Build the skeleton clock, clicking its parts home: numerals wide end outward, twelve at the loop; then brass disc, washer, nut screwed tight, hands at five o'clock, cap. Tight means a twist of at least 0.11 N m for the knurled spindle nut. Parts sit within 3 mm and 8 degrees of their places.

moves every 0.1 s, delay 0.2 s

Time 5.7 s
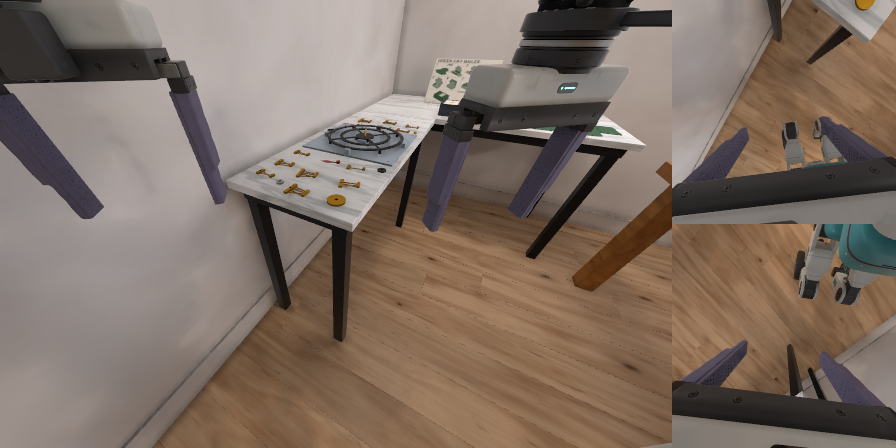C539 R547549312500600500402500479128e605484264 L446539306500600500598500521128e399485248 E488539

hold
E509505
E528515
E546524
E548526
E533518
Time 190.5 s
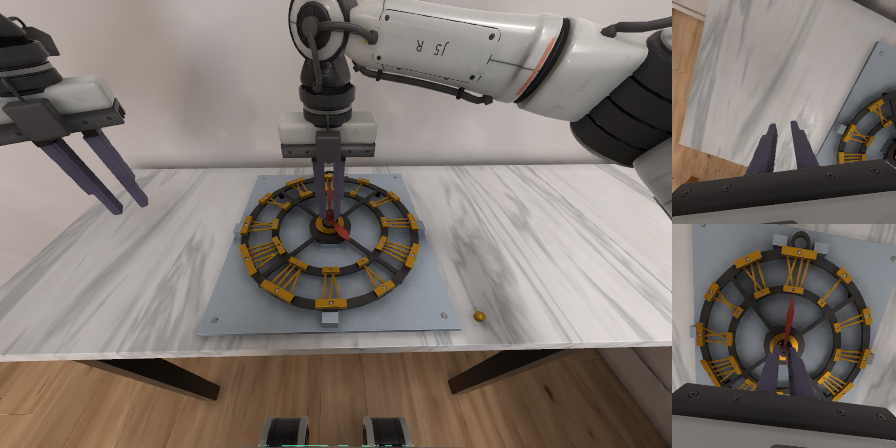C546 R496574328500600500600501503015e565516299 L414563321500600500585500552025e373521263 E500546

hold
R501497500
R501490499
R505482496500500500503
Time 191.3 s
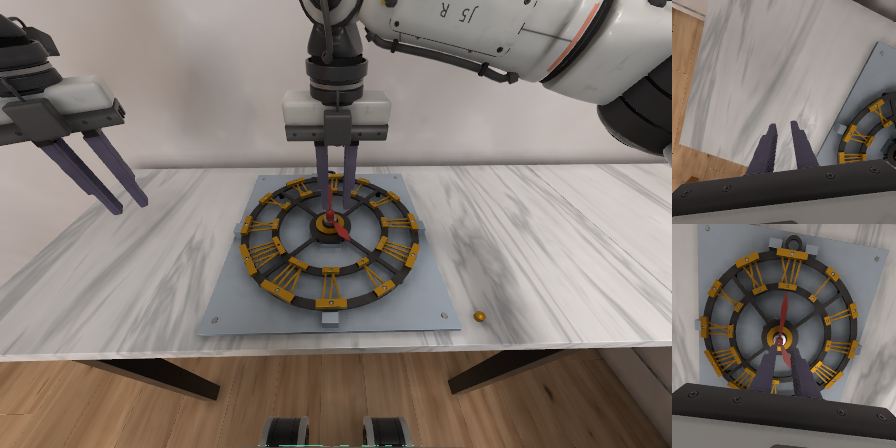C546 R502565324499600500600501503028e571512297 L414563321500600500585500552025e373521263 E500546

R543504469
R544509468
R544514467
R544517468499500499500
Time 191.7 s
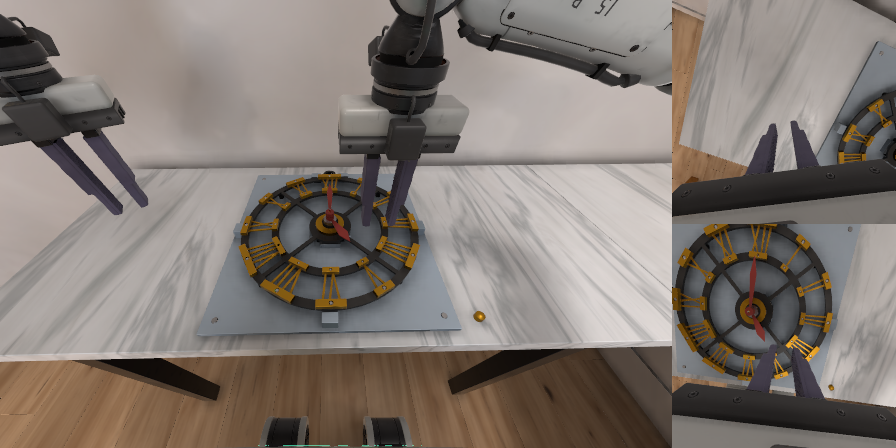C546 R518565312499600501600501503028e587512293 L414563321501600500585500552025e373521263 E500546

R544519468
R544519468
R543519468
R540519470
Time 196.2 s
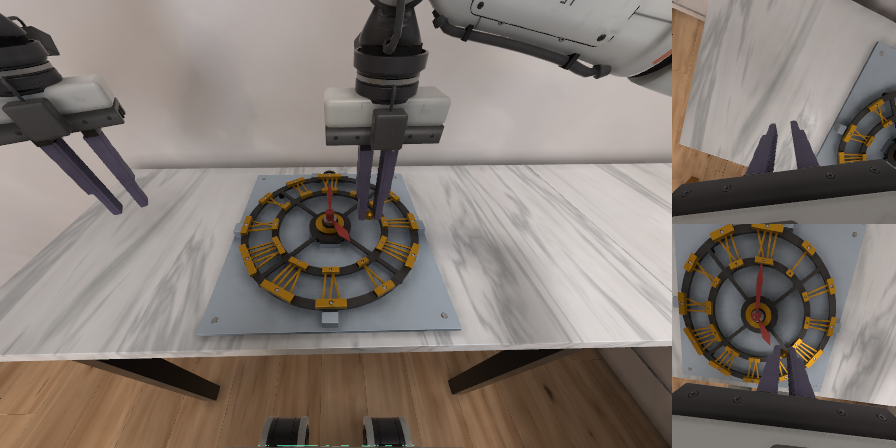C546 R510563318501600499600499503013e582511294 L414563321500600500585500552025e373520263 E500546

R476512519
R488512511
R496510505
hold
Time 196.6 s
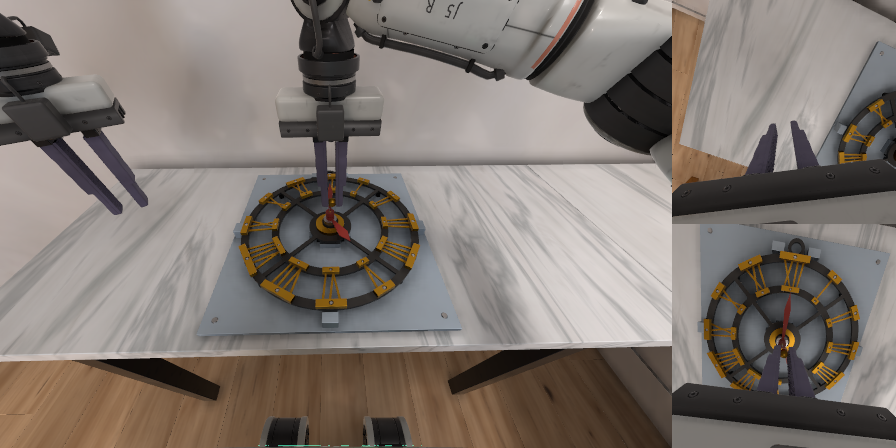C546 R496567327500600499600500503013e565512298 L414563321500600500585500552025e373520263 E500546

hold
hold
R500501500
R500502501
R500504501
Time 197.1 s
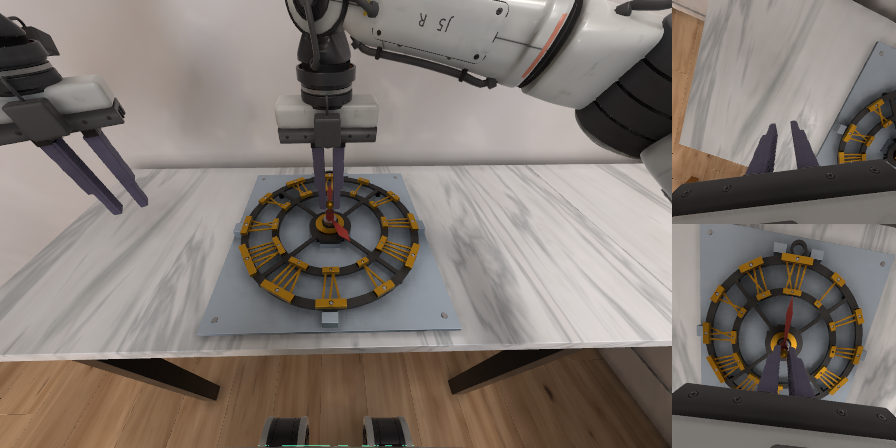C546 R496568328500600500600500503013e564513299 L414563321500600500585500552025e373520263 E500546

R500506500
R500507500
R500506500
hold
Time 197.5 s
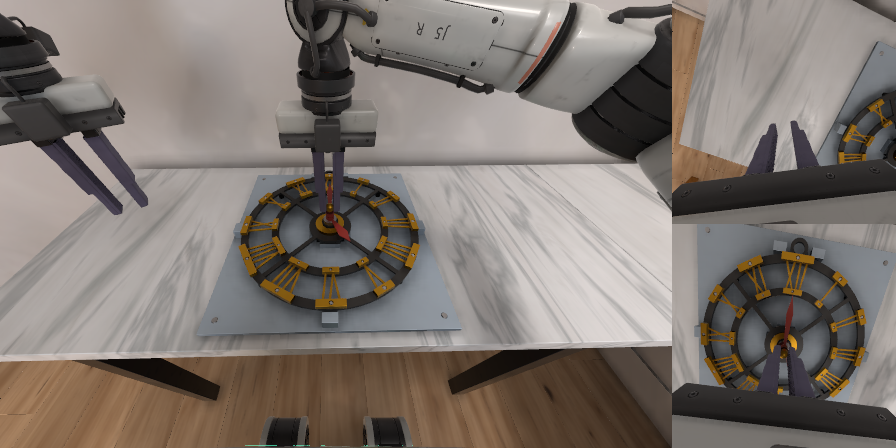C546 R496571328500600500600500503013e564515299 L414563321500600500585500552025e373520263 E500546

hold
R500506500
R500509500
R500511500
R500513500
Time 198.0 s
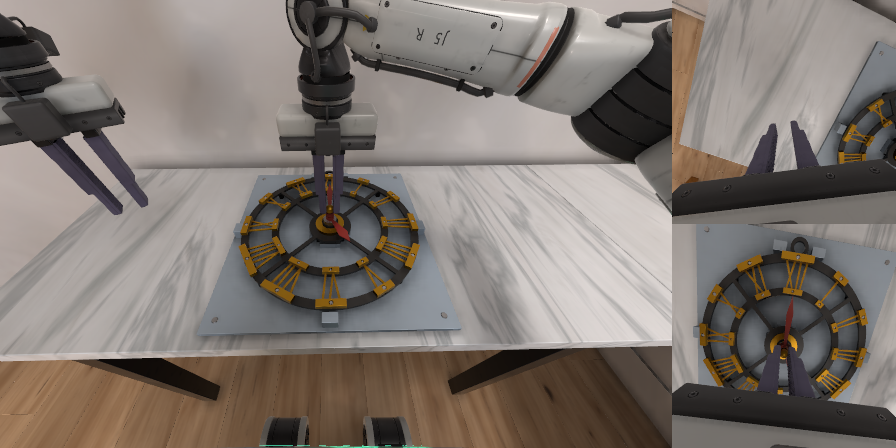C546 R496571329500600500600500503013e564515299 L414563321500600500585500552025e372521263 E500546

R500514500
hold
hold
R500509500
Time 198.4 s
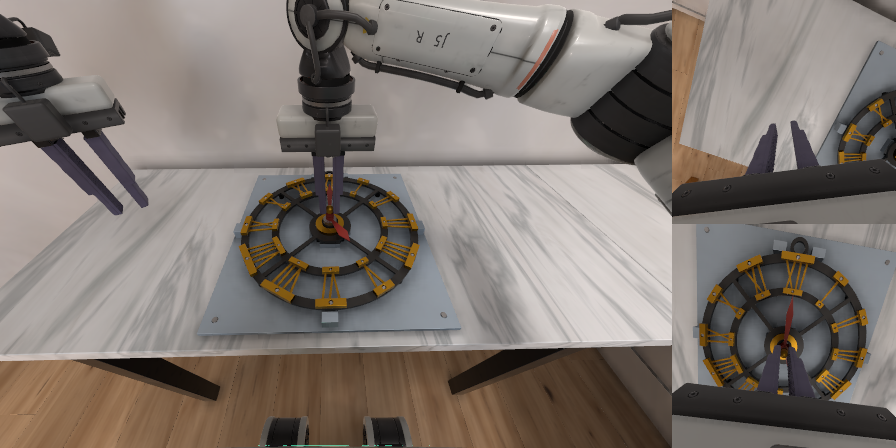C546 R496572329500600501600500503013e564515300 L414563321500600500585500552025e372521263 E500546

R500505500
R500501500
R500498500
hold
hold
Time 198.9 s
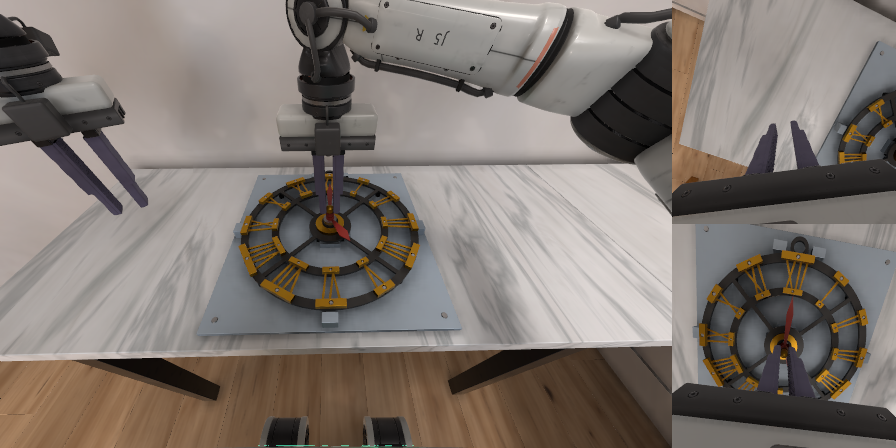C546 R496571328500600500600500503013e564515299 L414563321500600500585500552025e373520263 E500546

R500500500
hold
hold
hold
R500500500500500500510
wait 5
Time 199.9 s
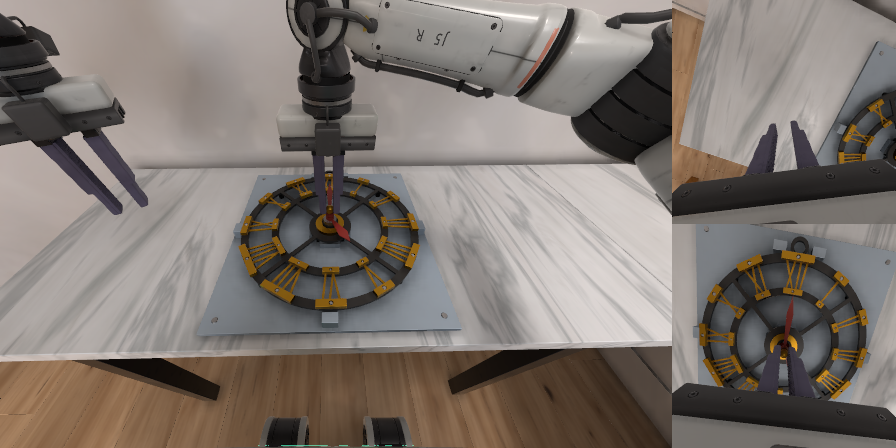C546 R496571328500600500600500503016e564515299 L414563321500600500585500552025e373520263 E500546

R500498500
R501492500
R506481498500500500520
R517465495
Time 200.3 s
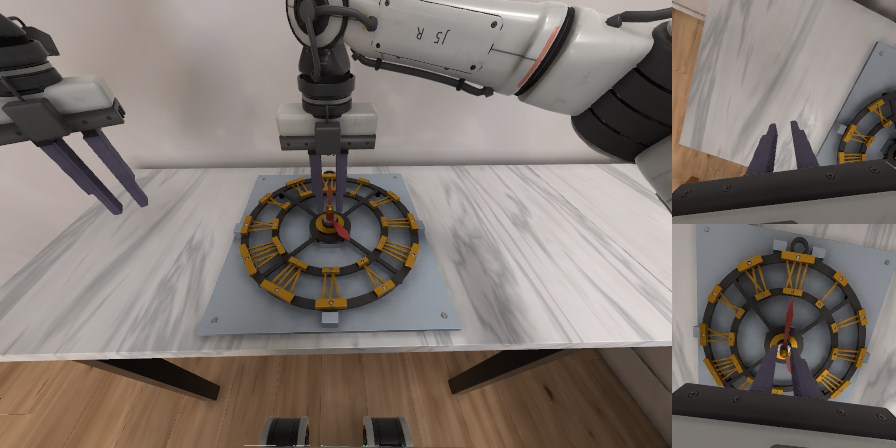C546 R496571328500600500600500503023e564515299 L414563321500600500585500552025e373520263 E500546

R530455490e524472486
R543458486e537469480
R552468482e546474476
R557483481e551488476
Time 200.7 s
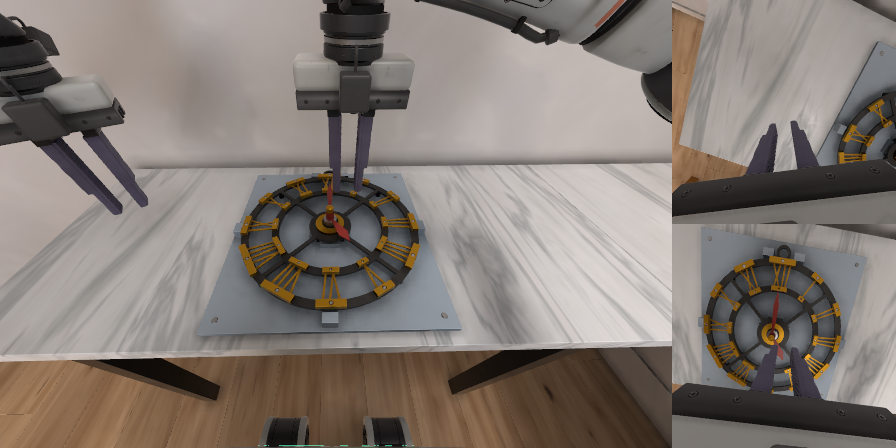C546 R509553324500600501600500503040e575504293 L414563321500600500585500552025e373520263 E500546

R557495481
R557500482e549502473
R552501483e543500471
R540503486e532504477
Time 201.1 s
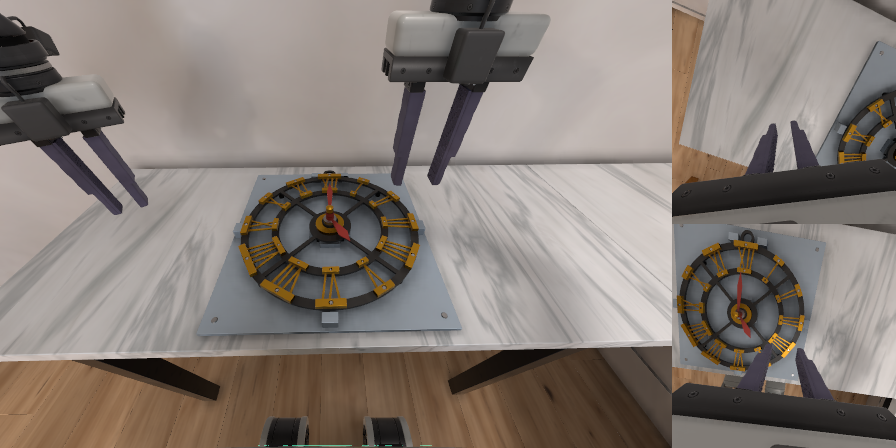C546 R533548316499600501600501503043e598501281 L414563321500600500585500552025e373520263 E500546

R527505491
R514508496
R504508499
R500505500
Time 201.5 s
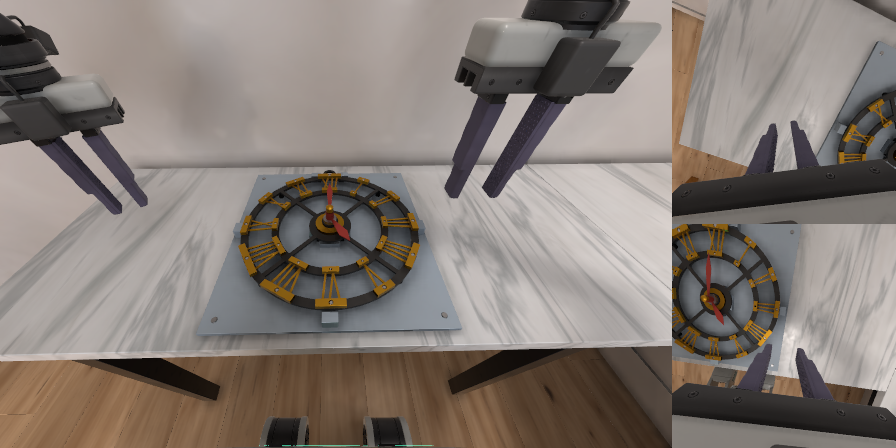C546 R546550312499600500600501503043e608503274 L414562321500600500585500552025e373520263 E500546

hold
hold
hold
hold
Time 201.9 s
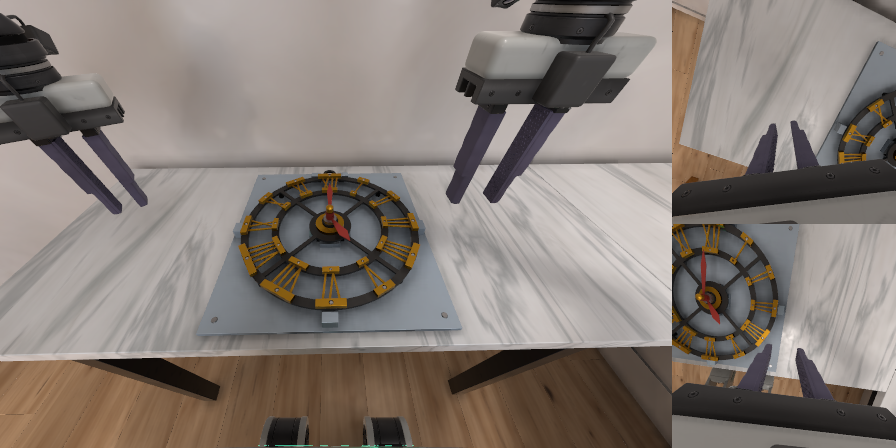C546 R546551312500600500600500503043e608504274 L414562321500600500585500552025e373520263 E500546

hold
hold
hold
hold
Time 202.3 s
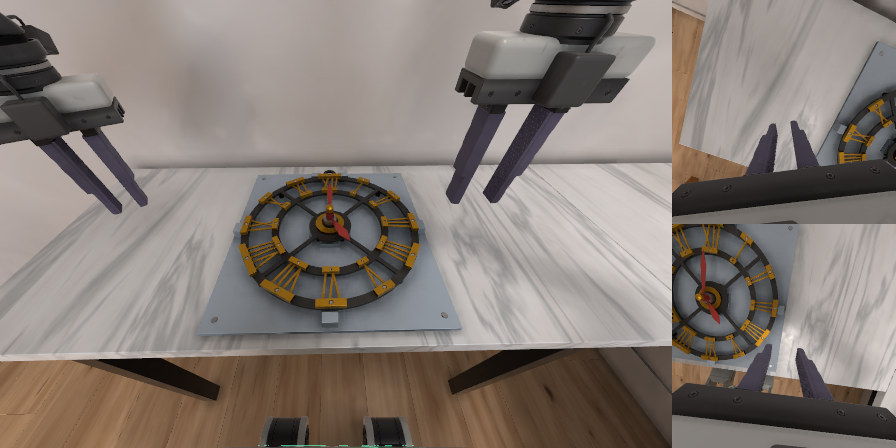C546 R546551312500600500600500503043e608504274 L414562321500600500585500552025e373520263 E500546

hold
hold
hold
hold
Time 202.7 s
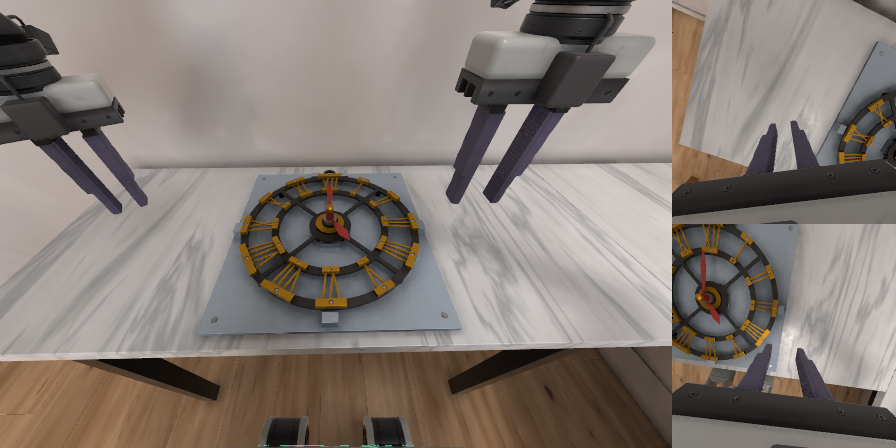C546 R546551312500600500600500503043e608504274 L414562321500600500585500552025e373520263 E500546

done
